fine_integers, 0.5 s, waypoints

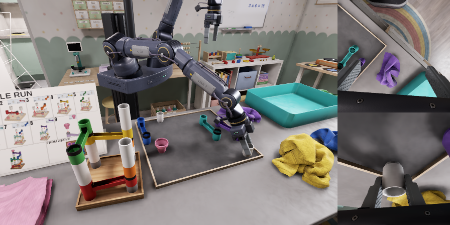R 770 -214 823, 51 1 -86, -1 100 0, 34. L 431 100 1178, 0 0 -100, 0 100 0, 110. Base. Camera 794 -842 1298, -48 72 -50, 83 56 1
76996,-21399,82251,-120,26115,57,3439,43121,9998,117825,3,31412,8,11000,0,0,0

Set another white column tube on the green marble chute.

76188,-21992,88157,-119,26117,60,2993,43136,10004,117816,4,31416,13,11000,-3,2,2
